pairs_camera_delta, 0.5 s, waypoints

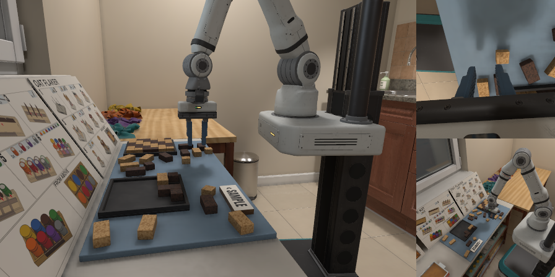R -34 9 826, -1 97 23, -98 3 -20, 31. Camera 278, 1 -97 -23

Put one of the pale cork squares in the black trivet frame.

position x=+33 y=-7 z=+88 rotation rx=+0.0 ry=+0.5 rz=+0.1
